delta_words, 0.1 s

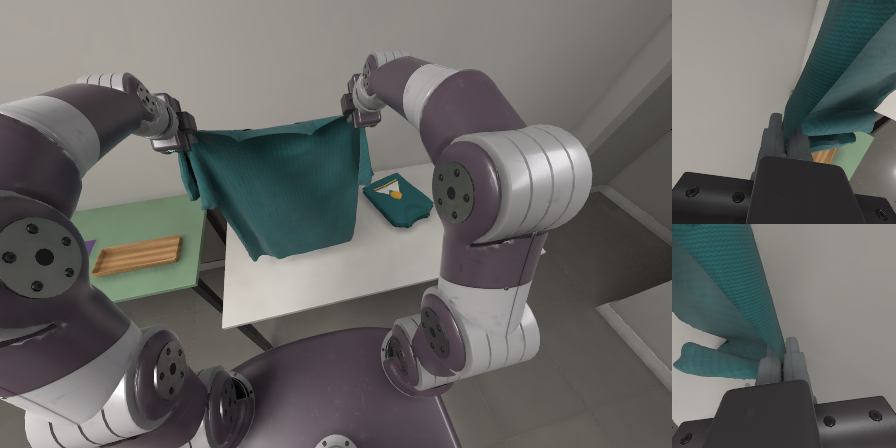R 42 306 580, -17 68 72, -16 -74 66, 6. L -333 306 490, -18 67 72, 16 74 -66, 7. Base. Camera 1860, 0 79 61, 100 0 0

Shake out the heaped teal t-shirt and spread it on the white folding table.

R down 1 away 2 tipaway 0 close 2 L down 1 away 2 tipaway 0 close 2 B500500500
